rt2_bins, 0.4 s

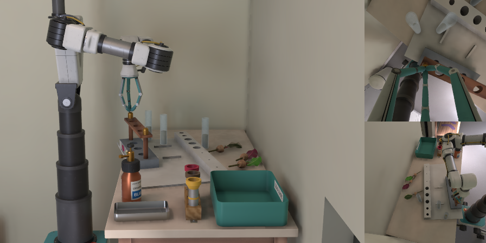R 260 73 190, 0 0 -100, 21 -98 0, 0, tips 0 -6 200, 7 4 199, -5 3 200. Base. Camera 442 -2296 705, 2 97 -24, 100 -2 0

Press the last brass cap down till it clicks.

0 128 128 118 128 128 128 255 128 130 127 125 126 127 131 127 126 128 128 128
